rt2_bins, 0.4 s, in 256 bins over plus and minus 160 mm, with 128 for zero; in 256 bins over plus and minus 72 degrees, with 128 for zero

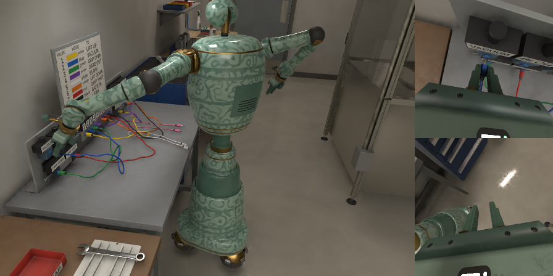R 105 -482 153, 49 0 -87, 1 -100 0, 26. L 29 836 169, 33 34 -88, 71 -70 0, 16. Base. Camera -1145 1042 827, 68 -56 -47, -61 -79 5

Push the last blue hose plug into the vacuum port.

0 128 128 128 128 128 128 196 133 133 128 128 128 128 255 128 128 128
